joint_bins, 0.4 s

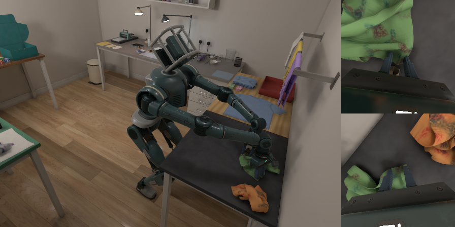R joints 86 2 -90 23 -102 78 52, 686 -151 775, 20 -10 -97, -49 -87 -1, 29. L joints 85 -7 -89 33 90 -84 -51, 594 -27 774, 0 -9 -100, -100 1 0, 30. Torso joints 248. Base. Camera 579 -985 1592, -38 73 -57, 86 50 6

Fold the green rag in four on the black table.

128 129 127 131 127 128 130 52 128 129 128 130 128 129 129 55 128 128 128 128
